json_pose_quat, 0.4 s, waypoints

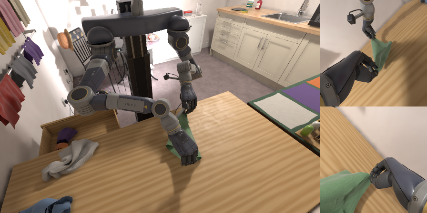R 627 -26 885, 13 4 -99, 95 30 13, 0, tips 16 43 122, 20 56 125, 4 55 124, -13 52 122, -28 54 109. L 387 100 885, 24 -9 -97, -91 31 -26, 0, tips 16 -42 123, 21 -55 125, 4 -54 124, -13 -51 122, -28 -53 109. Base. Camera 872 -241 1449, -69 28 -67, 40 92 -3
{"right": {"position": [0.627, -0.026, 0.885], "rotation": [0.040, 0.591, 0.804, 0.054], "gripper": 0.000, "thumb": [0.016, 0.043, 0.122], "index": [0.020, 0.056, 0.125], "middle": [0.004, 0.055, 0.124], "ring": [-0.013, 0.052, 0.122], "little": [-0.028, 0.054, 0.109]}, "left": {"position": [0.387, 0.100, 0.885], "rotation": [0.073, -0.576, 0.807, -0.107], "gripper": 0.000, "thumb": [0.016, -0.042, 0.123], "index": [0.021, -0.055, 0.125], "middle": [0.004, -0.054, 0.124], "ring": [-0.013, -0.051, 0.122], "little": [-0.028, -0.053, 0.109]}, "base": [0.000, 0.000, 0.000]}

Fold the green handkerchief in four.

{"right": {"position": [0.640, -0.010, 0.927], "rotation": [0.061, 0.586, 0.804, 0.085], "thumb": [0.016, 0.048, 0.120], "index": [0.020, 0.051, 0.123], "middle": [0.004, 0.054, 0.124], "ring": [-0.013, 0.053, 0.122]}, "left": {"position": [0.397, 0.117, 0.927], "rotation": [0.086, -0.574, 0.805, -0.122], "thumb": [0.016, -0.047, 0.121], "index": [0.021, -0.050, 0.123], "ring": [-0.013, -0.052, 0.122]}}
